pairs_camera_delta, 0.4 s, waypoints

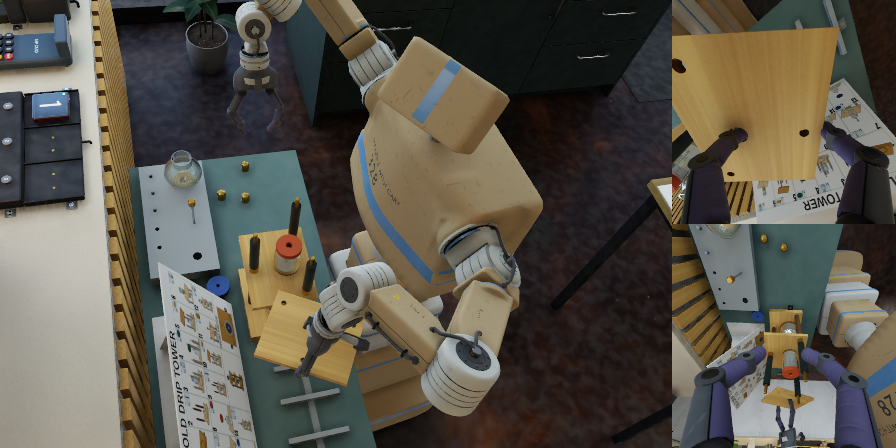R -173 -212 1407, -4 79 61, 96 -14 24, 40, tips 0 -29 146, 0 28 146. L -57 250 1265, -30 48 82, -27 78 -56, 77, tips 0 48 146, 0 -46 147. Base. Camera 1436, 13 -54 -83

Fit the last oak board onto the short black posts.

R: position x=+0 y=-1 z=-1 grip=-1 thumb thumb_x=+0 thumb_y=+0 thumb_z=+0 index index_x=+0 index_y=+0 index_z=+0 | L: position x=-64 y=-53 z=-81 rotation rx=-2.8 ry=+11.6 rz=+17.5 grip=-14 thumb thumb_x=+0 thumb_y=-27 thumb_z=-4 index index_x=+0 index_y=+39 index_z=-9 | base forward=+0 left=+0 turn_left=+0.0
